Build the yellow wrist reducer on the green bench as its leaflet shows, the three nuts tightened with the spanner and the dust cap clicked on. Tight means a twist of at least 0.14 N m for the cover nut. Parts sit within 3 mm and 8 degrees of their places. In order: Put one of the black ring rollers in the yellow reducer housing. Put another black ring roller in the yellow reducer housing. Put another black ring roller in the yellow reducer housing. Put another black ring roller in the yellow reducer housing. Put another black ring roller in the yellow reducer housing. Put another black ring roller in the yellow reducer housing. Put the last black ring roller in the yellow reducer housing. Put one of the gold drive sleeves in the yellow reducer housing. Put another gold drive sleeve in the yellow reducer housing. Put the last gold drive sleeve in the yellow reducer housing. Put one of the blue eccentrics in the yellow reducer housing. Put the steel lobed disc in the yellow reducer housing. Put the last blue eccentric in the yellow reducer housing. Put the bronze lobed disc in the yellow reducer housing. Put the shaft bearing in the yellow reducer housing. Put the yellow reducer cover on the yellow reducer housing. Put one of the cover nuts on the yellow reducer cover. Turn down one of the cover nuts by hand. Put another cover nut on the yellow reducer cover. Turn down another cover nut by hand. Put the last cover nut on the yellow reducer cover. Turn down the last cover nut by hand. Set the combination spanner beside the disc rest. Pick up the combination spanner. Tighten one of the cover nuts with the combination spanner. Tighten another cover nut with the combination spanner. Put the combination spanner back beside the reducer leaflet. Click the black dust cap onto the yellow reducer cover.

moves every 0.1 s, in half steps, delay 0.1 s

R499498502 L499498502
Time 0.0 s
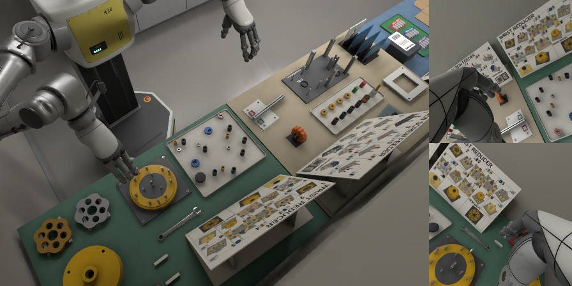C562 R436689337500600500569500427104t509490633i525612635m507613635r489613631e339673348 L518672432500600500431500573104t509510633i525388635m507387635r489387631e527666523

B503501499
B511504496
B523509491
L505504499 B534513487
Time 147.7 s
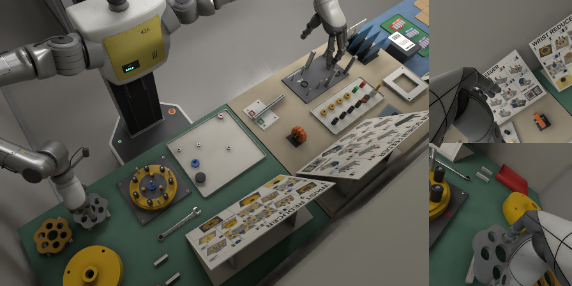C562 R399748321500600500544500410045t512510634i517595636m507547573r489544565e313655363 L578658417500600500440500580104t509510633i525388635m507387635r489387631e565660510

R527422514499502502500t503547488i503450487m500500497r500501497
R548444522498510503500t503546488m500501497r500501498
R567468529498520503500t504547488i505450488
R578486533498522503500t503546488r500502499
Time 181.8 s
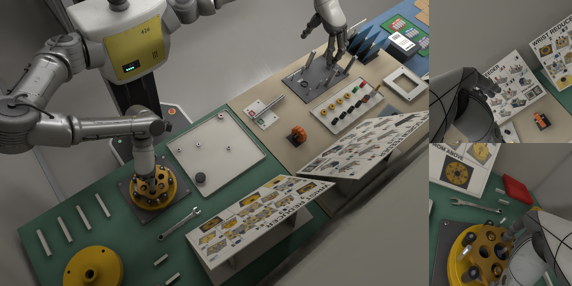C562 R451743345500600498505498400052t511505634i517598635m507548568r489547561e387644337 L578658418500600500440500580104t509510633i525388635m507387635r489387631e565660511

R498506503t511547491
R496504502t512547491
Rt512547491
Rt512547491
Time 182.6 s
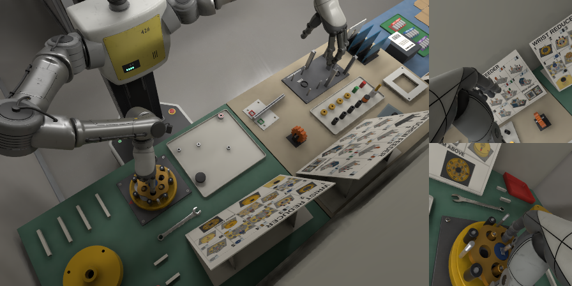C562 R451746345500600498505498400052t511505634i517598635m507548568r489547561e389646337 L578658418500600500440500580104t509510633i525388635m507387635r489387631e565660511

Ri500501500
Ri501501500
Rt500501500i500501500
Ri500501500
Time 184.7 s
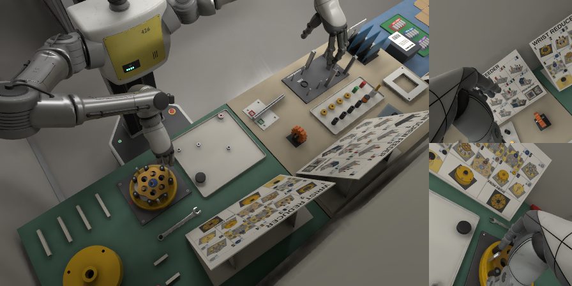C562 R464730361500600498545499411030t513518634i516581635m507547580r489543571e392635342 L578658418500600500440500580104t509510633i525388635m507387635r489387631e565660510

R538498549501462498500t500506499i501490499m500500499r500500499
R538498549501462498500t500498500i500499500m500499500r500500501
R539498547501462498500t500499500i499500500r500500501
R538500549501462498500t500504500i500497500r500500501
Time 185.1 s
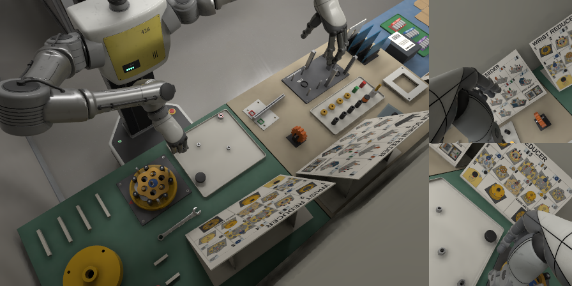C562 R473730371500600498568499427019t514525634i517573635m507547580r489543571e398635343 L578658418500600500440500580104t509510633i525388635m507387635r489387631e565660510

R540498550503462499500t501520495i502481495m500500497r500500497
R540498550502462501500t500501500i500501500m500501500r500500499e531502507
R539498547501462498500e533502511
R538498549501462498500e531506507
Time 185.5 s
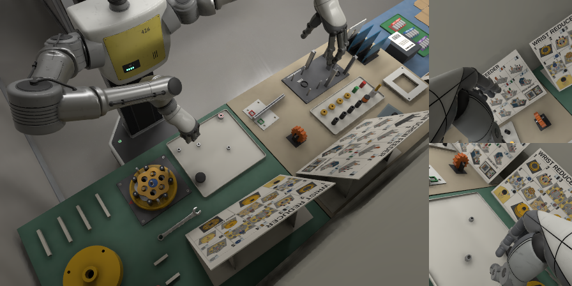C562 R482731381500600499586500449005t516535632i518564633m507547578r489543570e405635345 L578658418500600500440500580104t509510633i525388635m507387635r489387631e565660510

R540498550501462498500i499504501m500500501r500500501e530510504
R539498547503462499500e533510508
R539498547503462499500
R539498547503462499500
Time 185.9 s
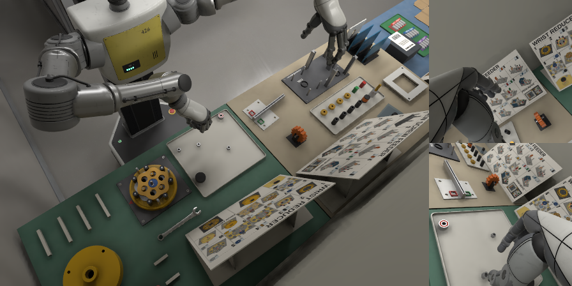C562 R491731392500600499597500474020t514525634i516576636m507547580r489543571e412636347 L578658418500600500440500580104t509510633i525388635m507387635r489387631e565660510

R540498550501462498500
R540498550501462498500
R541498548501462498500
R537500543503462499500
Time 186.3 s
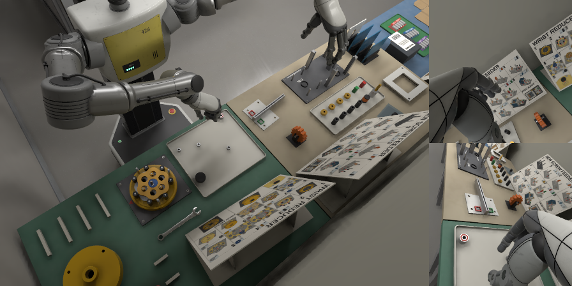C562 R499730402500600499600500502020t514525634i516576636m507547580r489543571e419637349 L578658418500600500440500580104t509510633i525388635m507387635r489387631e565660510

R530502539503462499500
R527504533503464499500
R524504526504466498500
R521520527503472499500e527550493
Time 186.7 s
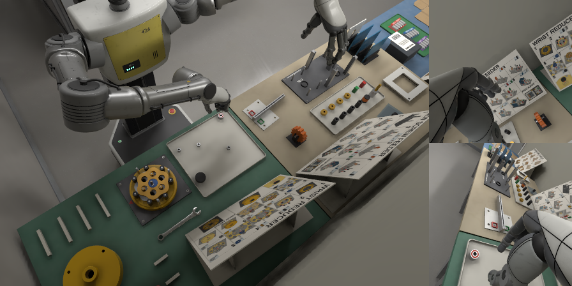C562 R507731411499600499596501529020t514525634i516576636m507547580r489543571e426643350 L578658418500600500440500580104t509510633i525388635m507387635r489387631e565660510

R522544530501486498500
R519556526
R510554515
R500538504
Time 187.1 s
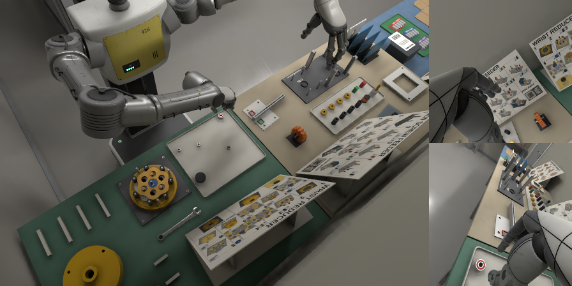C562 R512740417500600500591500541020t514525634i516576636m507547580r489543571e435652352 L579658418500600500440500580104t509510633i525388635m507387635r489387631e565660510

R496518500
hold
hold
hold
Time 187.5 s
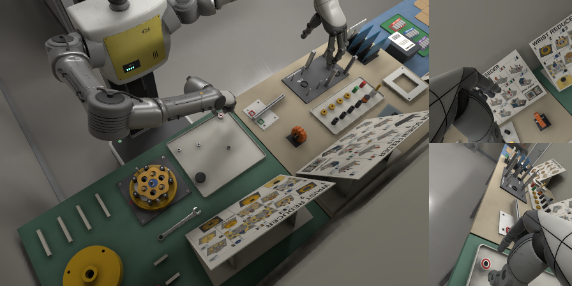C562 R512744417500600500591500541020t514525634i516576636m507547580r489543571e435653352 L578658418500600500440500580104t509510633i525388635m507387635r489387631e565660510

R497510505
R497524510
R497534510
R497534505
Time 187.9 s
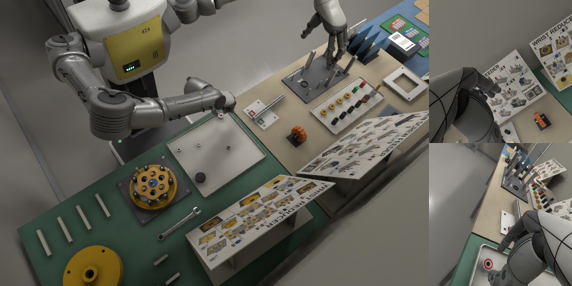C562 R512746418500600500591500541020t514525634i516576636m507547580r489543571e437655352 L578658418500600500440500580104t509510633i525388635m507387635r489387631e565660510

R496532502
R497528501
R497516501
hold
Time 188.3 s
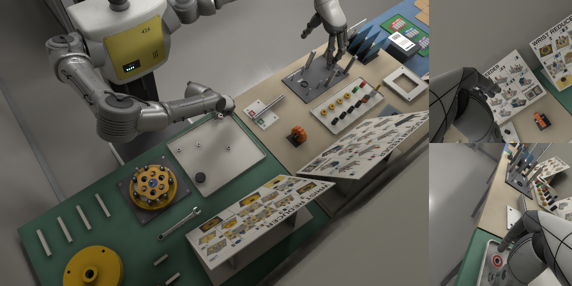C562 R512754418500600500591500541020t514525634i516576636m507547580r489543571e439659353 L578658418500600500440500580104t509510633i525388635m507387635r489387631e565660510

hold
Rt500501500i500497500
Rt501505500i500494500
Ri500494500
Ri500494499
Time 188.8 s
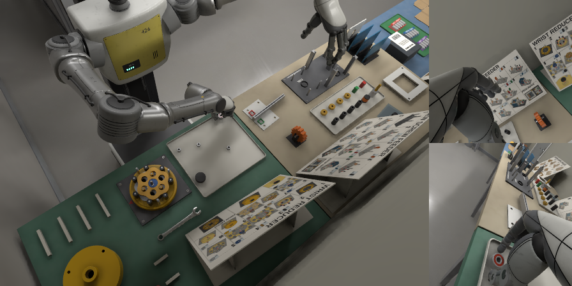C562 R512754418500600500591500541018t515527634i516574636m507547580r489543571e439660353 L578658418500600500440500580104t509510633i525388635m507387635r489387631e565660510

Rt500503501i500494500
Rt500503500i500495500
Rt501504500i500501500
Rt500505498i501495498m500500499r500500499
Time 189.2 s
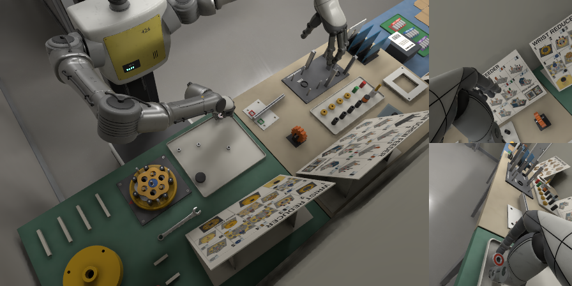C562 R512754418500600500591500541011t515531635i516568636m507547580r489543571e439660353 L578658418500600500440500580104t509510633i525388635m507387635r489387631e565660510

Rt501510497i502489496m500500497r500500497
Rt501513496i502484495
R496496502t500509498i501490498m500500496r500500497
R496478502t500509498m500500497r500500497e498484503
